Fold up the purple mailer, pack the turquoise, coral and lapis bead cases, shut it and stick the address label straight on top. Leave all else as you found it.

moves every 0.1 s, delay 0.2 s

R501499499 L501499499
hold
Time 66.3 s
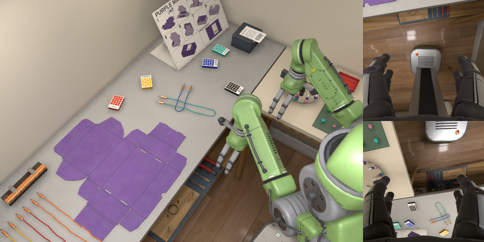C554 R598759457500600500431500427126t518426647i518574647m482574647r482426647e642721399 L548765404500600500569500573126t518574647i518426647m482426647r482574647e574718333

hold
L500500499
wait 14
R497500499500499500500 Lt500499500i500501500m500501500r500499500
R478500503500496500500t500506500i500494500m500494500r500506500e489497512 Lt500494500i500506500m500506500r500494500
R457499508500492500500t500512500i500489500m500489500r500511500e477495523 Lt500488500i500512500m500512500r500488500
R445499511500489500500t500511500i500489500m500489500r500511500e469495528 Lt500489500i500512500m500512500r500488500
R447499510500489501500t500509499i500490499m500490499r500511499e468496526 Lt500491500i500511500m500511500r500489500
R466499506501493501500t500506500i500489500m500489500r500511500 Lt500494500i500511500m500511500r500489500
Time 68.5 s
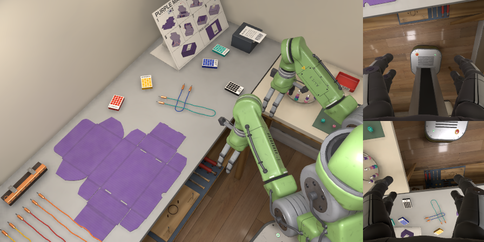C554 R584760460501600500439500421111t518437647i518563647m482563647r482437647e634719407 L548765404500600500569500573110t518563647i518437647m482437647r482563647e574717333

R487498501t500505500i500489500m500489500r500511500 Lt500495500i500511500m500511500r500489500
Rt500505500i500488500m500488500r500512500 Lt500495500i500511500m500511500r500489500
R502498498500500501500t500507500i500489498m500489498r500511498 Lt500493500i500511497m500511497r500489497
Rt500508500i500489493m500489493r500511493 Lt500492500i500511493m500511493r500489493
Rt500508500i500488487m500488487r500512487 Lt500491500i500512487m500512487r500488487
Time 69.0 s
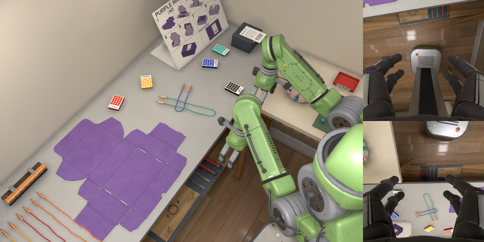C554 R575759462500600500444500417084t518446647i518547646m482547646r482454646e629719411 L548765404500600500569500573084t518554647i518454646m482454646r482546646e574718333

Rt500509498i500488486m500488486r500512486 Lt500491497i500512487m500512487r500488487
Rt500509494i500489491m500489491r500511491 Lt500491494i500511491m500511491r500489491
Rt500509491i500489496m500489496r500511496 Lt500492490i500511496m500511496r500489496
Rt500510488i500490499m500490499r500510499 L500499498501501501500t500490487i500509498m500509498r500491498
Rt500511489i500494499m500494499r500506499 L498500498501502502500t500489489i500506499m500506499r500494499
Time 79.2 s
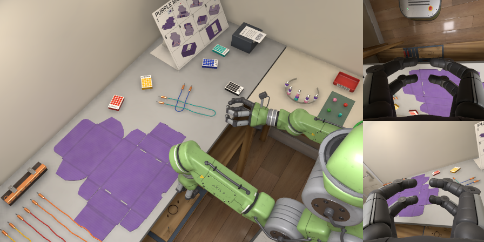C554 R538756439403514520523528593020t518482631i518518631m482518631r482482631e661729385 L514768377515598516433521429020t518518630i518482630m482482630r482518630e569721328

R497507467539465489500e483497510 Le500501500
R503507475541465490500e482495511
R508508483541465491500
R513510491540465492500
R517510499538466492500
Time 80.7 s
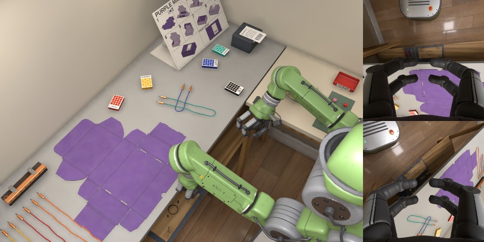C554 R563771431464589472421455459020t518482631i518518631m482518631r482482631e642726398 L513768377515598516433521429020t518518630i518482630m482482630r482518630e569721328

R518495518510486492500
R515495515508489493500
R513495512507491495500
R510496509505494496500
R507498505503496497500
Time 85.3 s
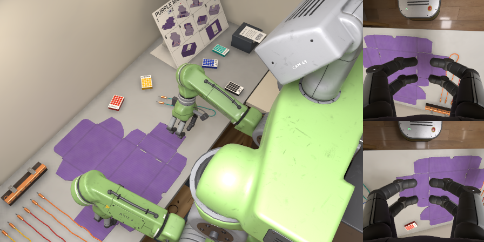C554 R500772431489598483445479419020t518482631i518518631m482518631r482482631e570728401 L450773357512598517445521419020t518518630i518482630m482482630r482518630e513725318

R502526500e500525500 L501526500e500525500
R501524500e500524500 L501523500e500524500
R500522500e499523500 L501522499e500523500
R500520499e499522500 L501520499e500522500
R501514499e499519501 L500515500e499519500
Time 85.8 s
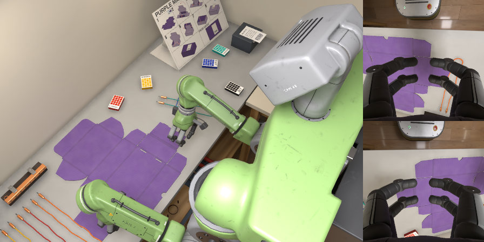C554 R500786431489598483445479419020t518482631i518518631m482518631r482482631e570741400 L450786356511598517445521419020t518518630i518482630m482482630r482518630e513738317

R501506500
R501501500
hold
hold
L501500499
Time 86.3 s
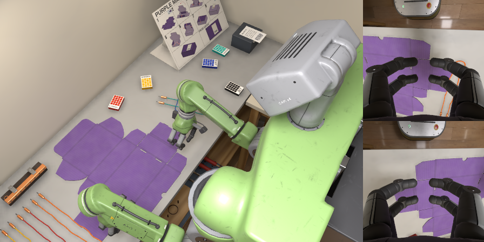C554 R500790431489598483445479419020t518482631i518518631m482518631r482482631e570745400 L450790357511598517445521419020t518518630i518482630m482482630r482518630e513743317

R501503500 L501504499
R501523500 L502523501
R501543499 L502542502
R501549499 L503549502
R500543499 L503543502
R501533499 L503534501
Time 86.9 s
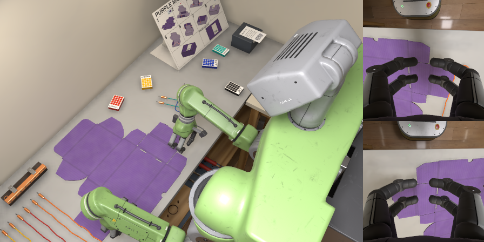C554 R500801431489598482445479419020t518482631i518518631m482518631r482482631e571750400 L451801357512598517446521419020t518518630i518482630m482482630r482518630e514748317

R501525499 L502525501
R501517499 L502518501
R500513498 L502513500
R500507499 L502507500
hold
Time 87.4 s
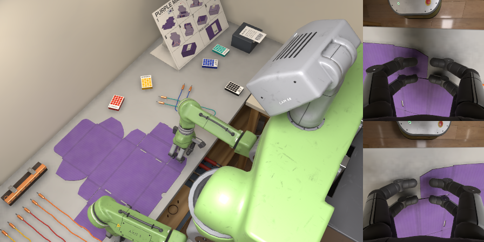C554 R500816431489598482445479419020t518482631i518518631m482518631r482482631e572753399 L451816358512598517445521419020t518518630i518482630m482482630r482518630e515751317

hold
R499502497 L503503502t500501502r500501502
R497501494 L505502505
R496501492t500499501 L506502507
R497500492r500500501 L507502507r500501502
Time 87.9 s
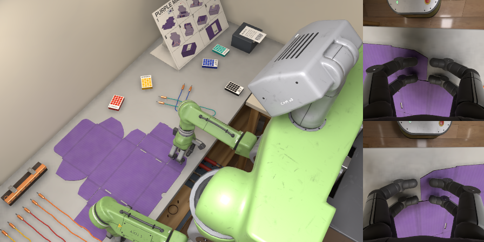C554 R500816430489598483446480419019t518482630i518518631m482518631r482482630e572753399 L451816358511598517445520419020t518518630i518482630m482482630r482518630e515751317

R498498495 L505499505
R499496496 L504497503
R500493497t500503500 L504494502t500496500r500497500
R499489497t500504499r500504499 L504491502t500495499r500496499
R498486496t500505498r500506498 L504487504t500494498r500495498
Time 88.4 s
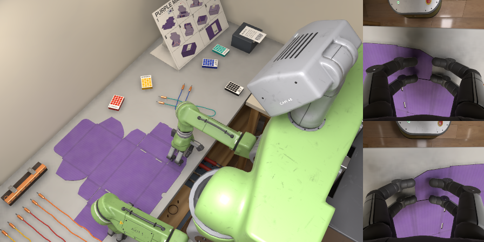C554 R499815429489598483445480419023t518478632i518518631m482518631r482478632e572753399 L452815360511598516445520419024t518522633i518482630m482482630r482522633e515751317

R497484493t500506498 L505484505t500493497r500494497
R495483491t500507497r500507497 L506483508r500493496
R494484489t500508497r500508497 L508484510t500492496r500492496
R492485487t500508497r500508497 L509486513t500495497i500501500m500501500r500494497
R491488485t500504498i500497499m500497499r500505498 L510488514i500504498m500504498r500494497
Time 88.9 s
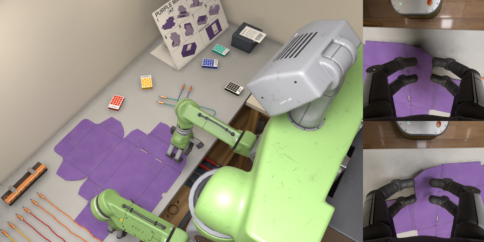C554 R498808427489598484445480419023t518479632i518518631m482518631r482479632e571751399 L454808361511598516445519419024t518521632i518482630m482482630r482521632e516749317

R490491484t500503499i500494497m500494497r500505498 L511491516i500505498m500505498r500494499
R490494483 L512493516
R490495483r500503500 L512495517t500498501i500503499m500503499r500495500
R491498484i500501500m500501500r500501501 L512499516t500498501i500503499m500503499r500495500
R494506490501500499500i500503501m500503501r500500502 L508507510499500500500i500501500m500501500r500498501
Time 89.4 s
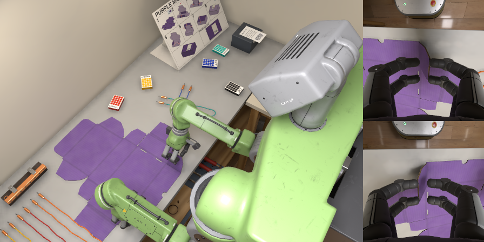C554 R493801421488598483445480419011t518485627i518512628m482512628r482485627e570749399 L458801368510598517445520419013t518516628i518486629m482486629r482515628e516747318

R498514496503500498500t500498503i500503502m500503502r500498503 L504515504497500501500t500502502i500499500m500499500r500501502
R501520500503500497500i500503502m500503502 L501520500496500502500t500505504i500497501m500497501r500505504
R501524500503500497500t500494506r500495505 L500524499496501501500i500497501m500497501r500507506
R501523500r500493507 L500523499497500500500t500508508i500497501m500497501
Ri500501500m500501500r500491509 Lt500509511r500510511
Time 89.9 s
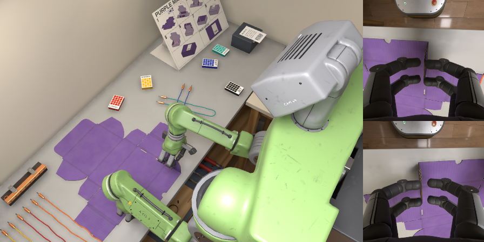C554 R491802418490599488445484418008t518491621i518515630m482515630r482491622e568749399 L460802371507599514445515418006t518508620i518486629m482486629r482507621e516747318

Ri500501500m500501500 Lt500510512i500498501m500498501
R500515500i500498500m500498500 Lt500507507i500497501m500497501r500510508
Rt500497502i500502501m500502501r500496503 Lr500505502
Rr500497502 Lt500501501r500503501
L504497498r500501500
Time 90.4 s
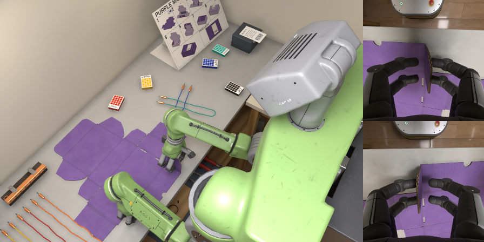C554 R491808418492599488445486418017t518483630i518516630m482516630r482483630e569751399 L459808371508599511445514418018t518517630i518483630m482483630r482517631e517749318

Ri500501500m500501500 Lr500499500
Rr500501500
Rt500501499r500501499
Ri500497500m500497500r500504499 Li500502501m500502501r500497500
R503500499i500495500m500495500r500506499 L503500499i500504501m500504501r500495500
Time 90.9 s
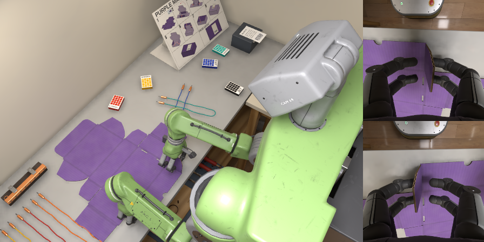C554 R492807418492599488445486418021t518481631i518518631m482518631r482481632e569751399 L460807371508599511445514418021t518518631i518482630m482482630r482518631e517749318

R505499499i500495500m500495500r500501500 L505499499i500505500m500505500r500499499
Ri500495500m500495500 L505499499i500505500m500505500
Ri500495500m500495500 Li500505500m500505500
Ri500495500m500495500 Li500505500m500505500
Ri500495500m500495500 Li500505500m500505500
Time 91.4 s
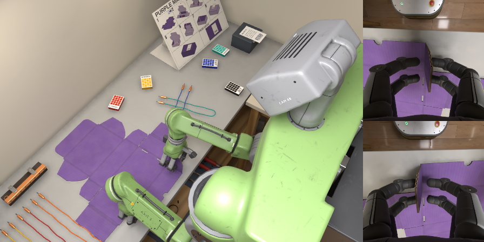C554 R492807418492599488445486418014t518482630i518512631m482512631r482483631e570751399 L461807371508599511445514418015t518518631i518487631m482487631r482517631e518749317

Ri500495500m500495500 Li500505500m500505500
Rt500502500i500498499m500498499r500503499 Li500505500m500505500
Rt500504499i500497497m500497497r500506497 Lt500497499i500502498m500502498r500497499
Rt500506497i500495495m500495495r500509495 Lt500494497i500504496m500504496r500494497
R505500502i500495496m500495496r500508496 L504500502t500493497i500505495m500505495r500491496
